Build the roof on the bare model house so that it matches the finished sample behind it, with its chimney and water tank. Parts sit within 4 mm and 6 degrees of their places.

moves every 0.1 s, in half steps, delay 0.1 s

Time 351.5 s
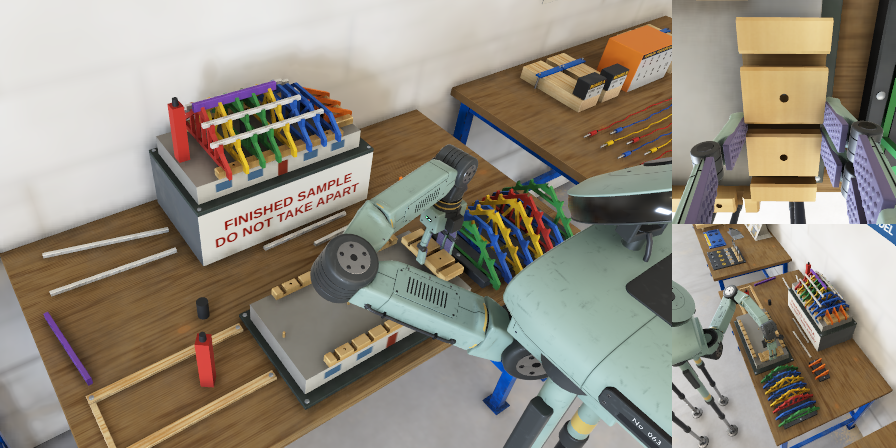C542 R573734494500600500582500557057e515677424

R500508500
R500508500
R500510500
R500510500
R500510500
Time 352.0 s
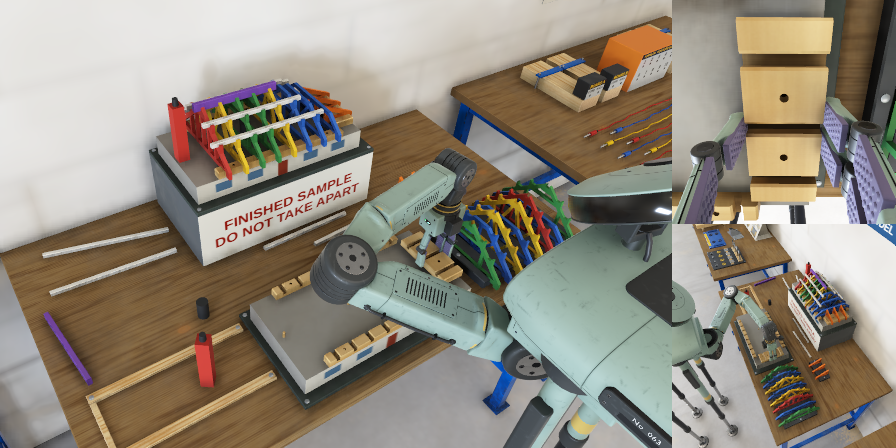C542 R573737494500600500582500557057e515678424

R500510500
R500506500
R500502500
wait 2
R500500500500498500512
hold
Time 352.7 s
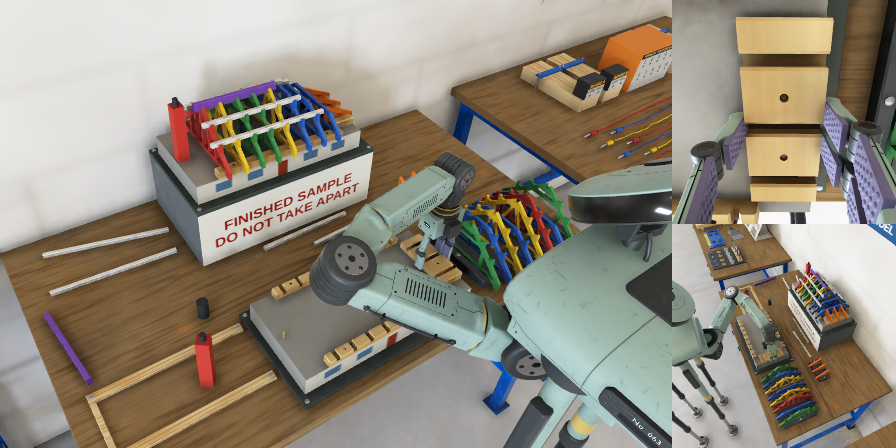C542 R573739494500600500582500557057e515678424

R500500500500500500500
hold
hold
hold
hold
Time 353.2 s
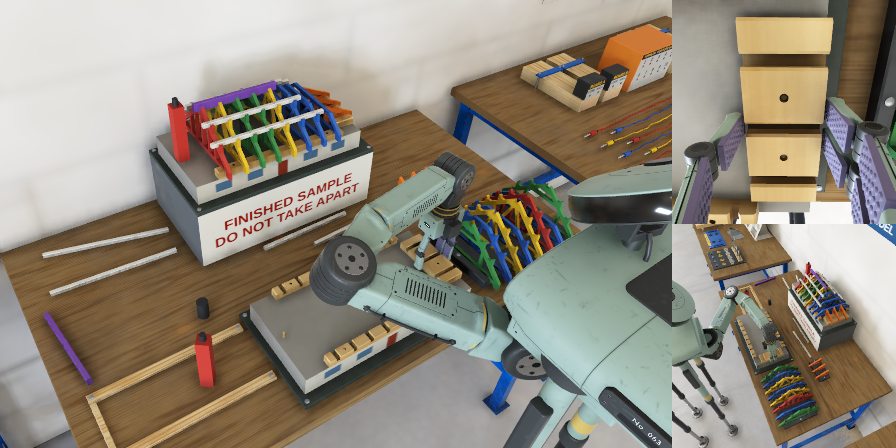C542 R573739494500600500582500557067e515678424

hold
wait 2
R500486500
R498470500
R488452498
R473442493
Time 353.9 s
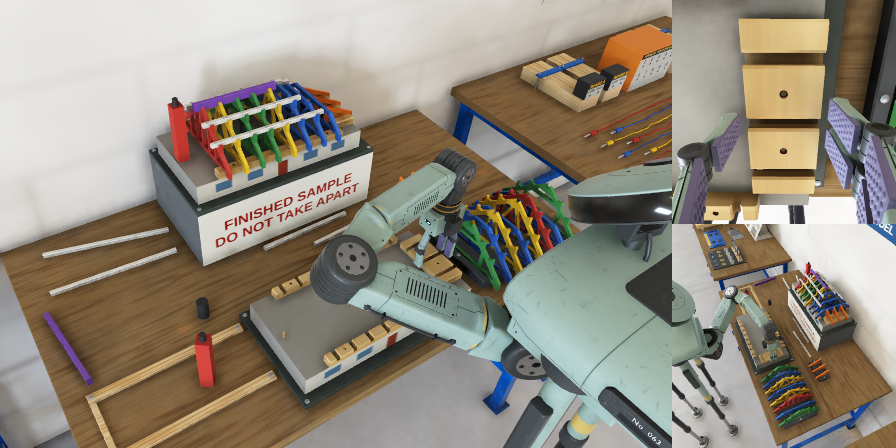C542 R572735494500600500582500557069e515677424

R442452485
R410472478
R397490474
R394500471
R392504471e496534438
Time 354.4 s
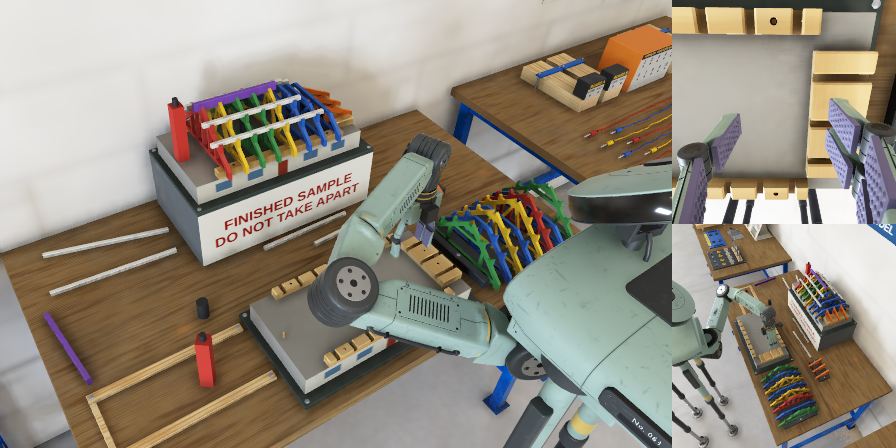C542 R555725489500600500582500557069e515678409

R395504473e505508442
R391504473e513488441
R392502471
R393502473
R391504473
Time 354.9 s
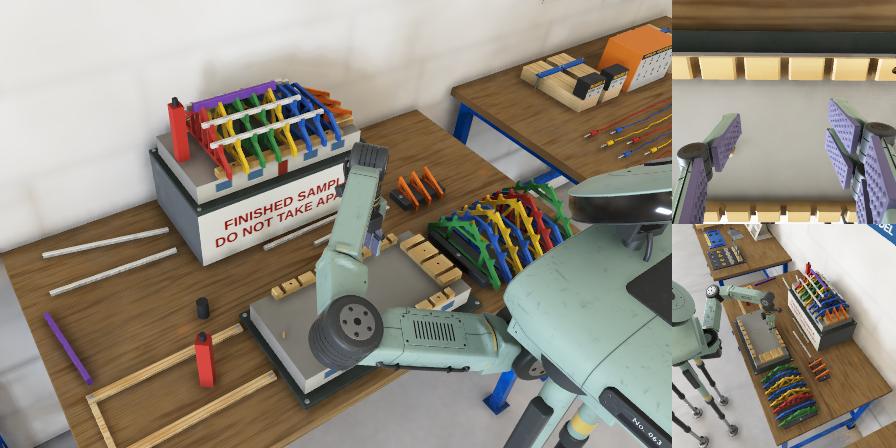C542 R525726482501600500582499557069e516681393

R393504473
R393504473e509484483
R391504473e508480491
R391502473e502494498
R395504473
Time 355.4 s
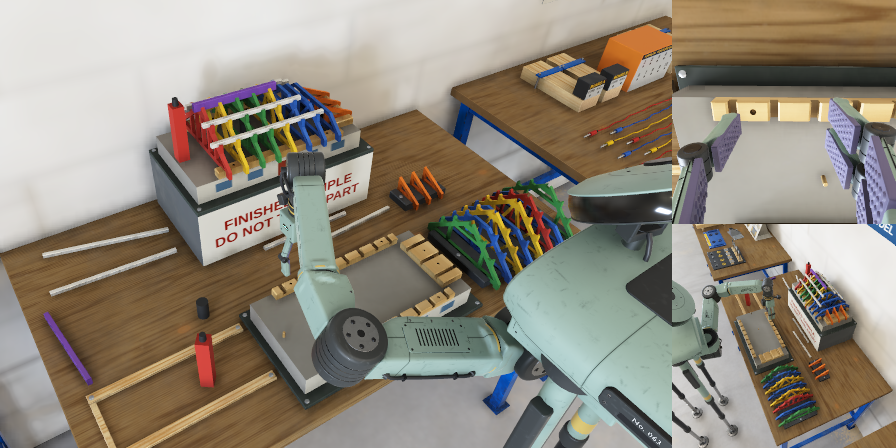C542 R495727474501600500582499557069e517681388

R395502475
R393502473
R393504475
R393508475
R399516476
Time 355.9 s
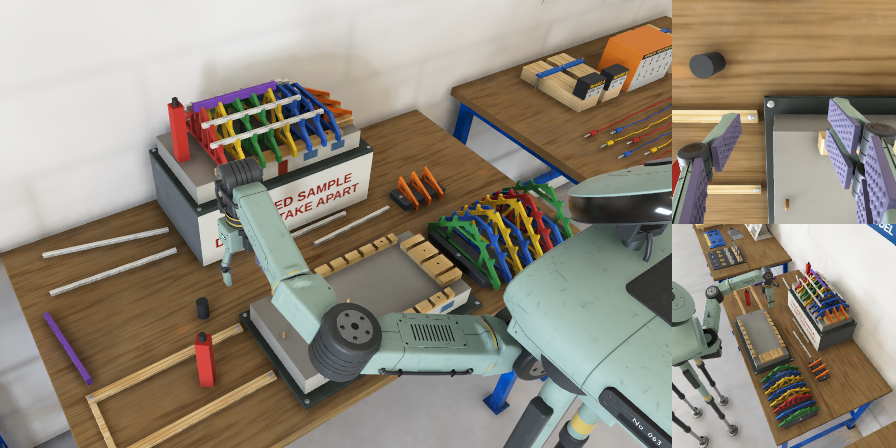C542 R466727466501600500582499557069e515683393

R416532480
R437548488
R464550495
R487538502
R500520502
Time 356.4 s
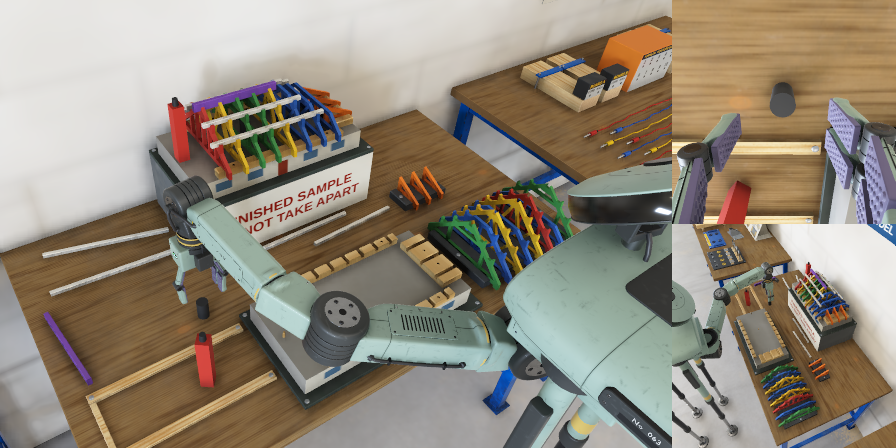C542 R446737461501600500582499557069e512689402

hold
R500500502
hold
R500502502500498500474
R500516502
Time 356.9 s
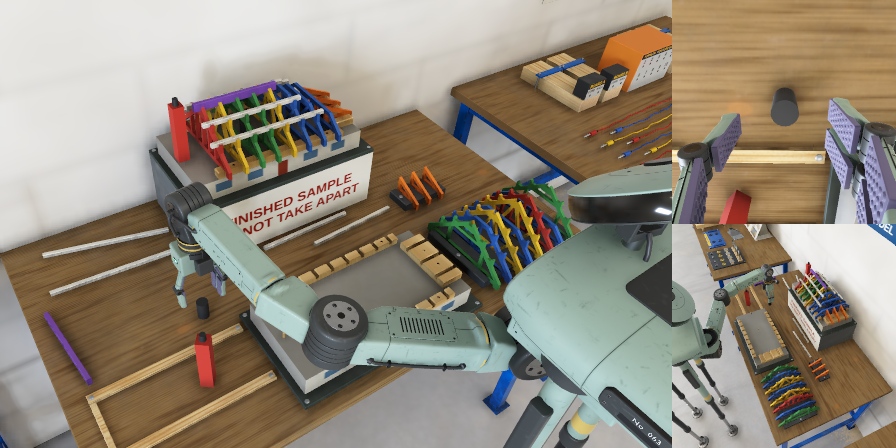C542 R445739461500600500582500557069e512690401

R500530500500500500500
R500538500
R500536502
R502528502
R502520500
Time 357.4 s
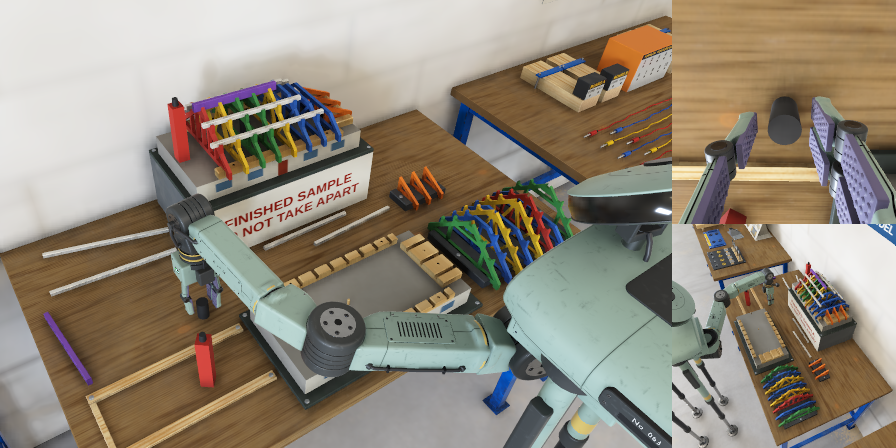C542 R445747461500600500582500558043e512694401

R500510500
hold
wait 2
R500500500500500500472
hold
hold
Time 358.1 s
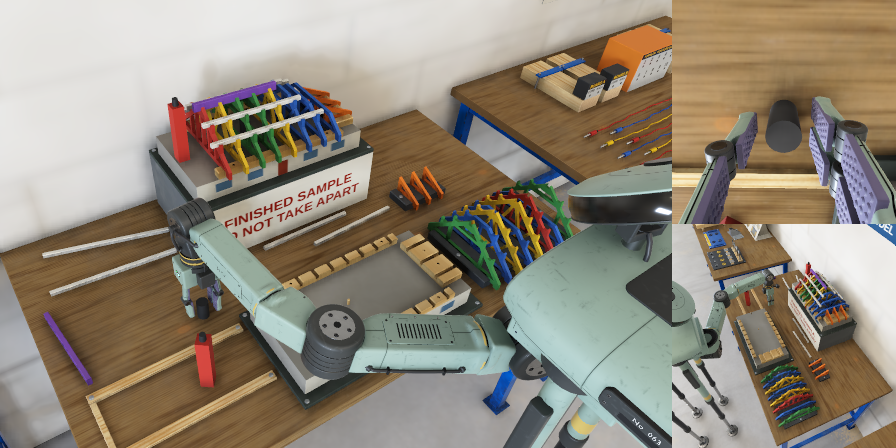C542 R445749461500600500582500558043e512695400

hold
hold
hold
hold
hold
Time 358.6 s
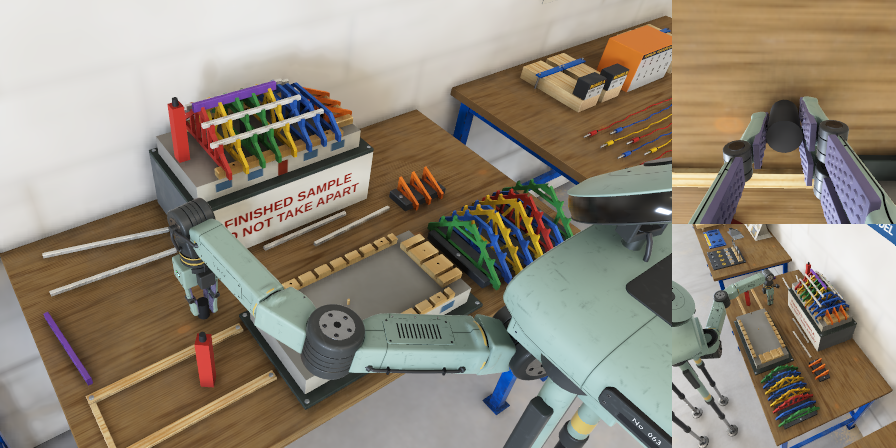C542 R445749461500600500582500558024e512695400

hold
hold
R500486500
R502468500
R508444500
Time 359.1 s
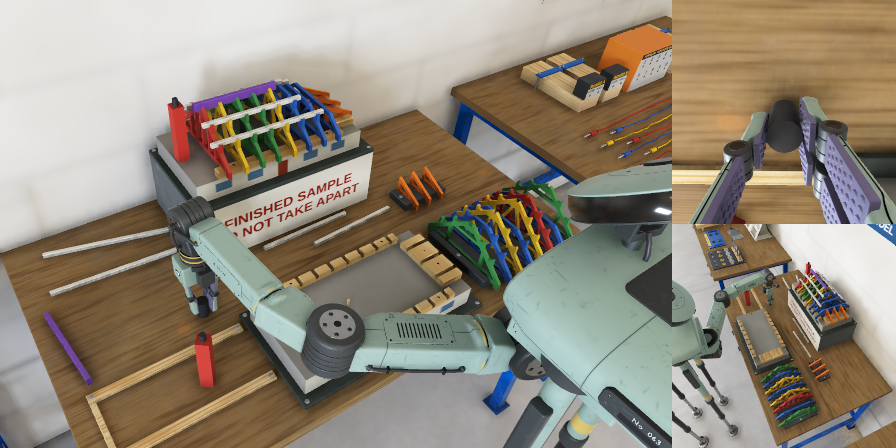C542 R445747461500600500582500558024e512694400

R520424500
R543418500
R565424499
R586444498
R598464499
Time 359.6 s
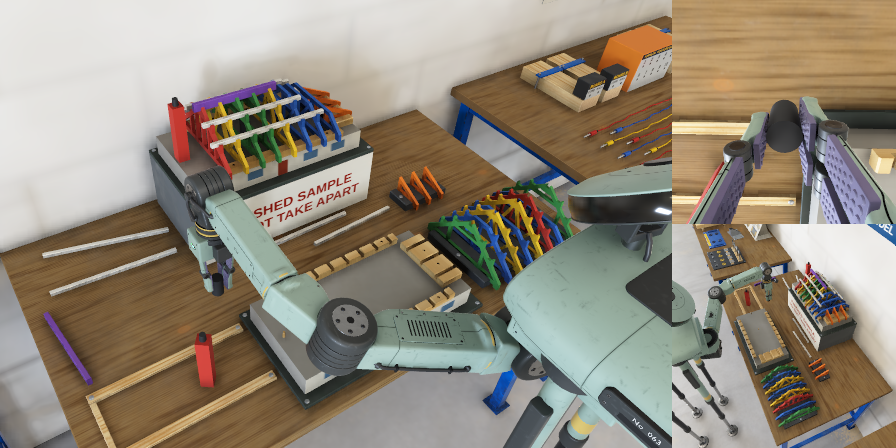C542 R457728461499600500582501558024e514684395

R604480498
R606490498
R610494499
R610494499501502496500
R606496498e515498466
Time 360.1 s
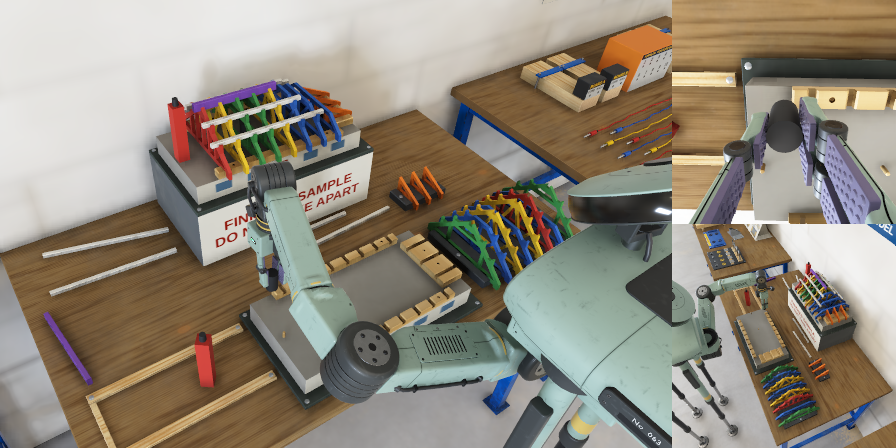C542 R486723461499600500582501557024e521679380

R608496499e514498470
R608500499
R608504499
R594514500
R577524501
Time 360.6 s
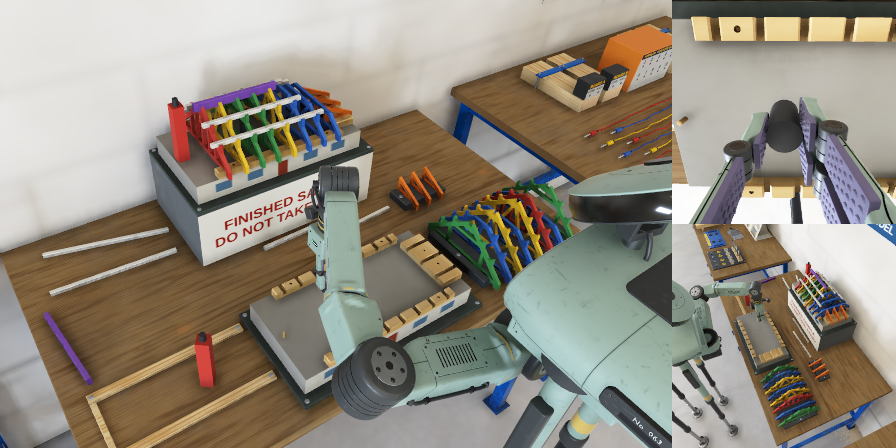C542 R515723460499600500582501557024e525677372

R549528499
R522528500
R508518502
hold
R500500500
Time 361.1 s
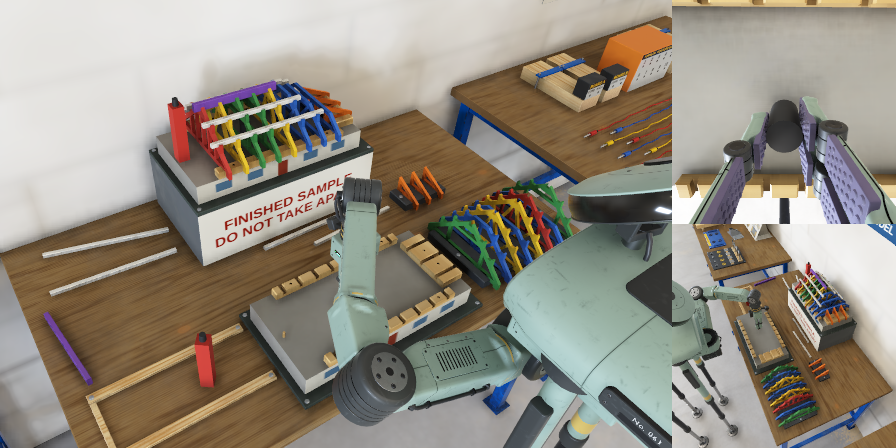C542 R524729461500600500582500557024e525679371

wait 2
R500504500
R500508500
R500510500
R500510500
R500508500
